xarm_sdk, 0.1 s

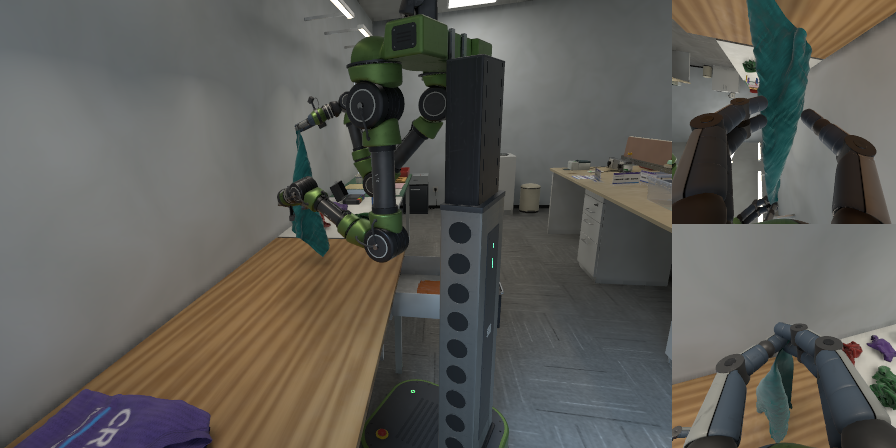R 648 -101 1387, 94 0 -34, 6 -98 16, 0, tips 0 -5 145, 12 -2 146, -12 4 148. L 546 67 1098, 48 -77 -43, 85 53 0, 37, tips 0 28 146, 12 -26 147, -12 -26 146. Base. Camera -444 1118 1411, 58 -77 -27, -80 -59 -6
right.set_servo_cartesian([647.6, -101.3, 1386.7, 154.4, -68.0, 27.5])
right.set_gripper_position(0)
right.move_thumb(0.0, -4.9, 144.5)
right.move_index(11.5, -1.8, 145.6)
right.move_middle(-11.5, 4.5, 147.6)
left.set_servo_cartesian([546.0, 67.4, 1098.2, 179.8, 64.7, 122.0])
left.set_gripper_position(249)
left.move_thumb(0.0, 27.9, 145.6)
left.move_index(11.5, -26.0, 146.5)
left.move_middle(-11.5, -26.2, 146.4)
base.move(0.0, 0.0, 0.0)

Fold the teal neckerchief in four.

right.set_servo_cartesian([646.9, -101.7, 1386.9, 155.4, -68.3, 24.1])
right.move_thumb(0.0, 17.5, 130.7)
right.move_index(11.5, -17.5, 136.0)
right.move_middle(-11.5, -17.2, 135.9)
left.set_servo_cartesian([542.4, 66.3, 1097.6, 180.2, 65.4, 122.8])
left.set_gripper_position(250)
left.move_thumb(0.0, 27.5, 146.3)
left.move_index(11.5, -26.6, 147.2)
left.move_middle(-11.5, -26.0, 146.5)
base.move(-0.1, 0.0, 0.0)
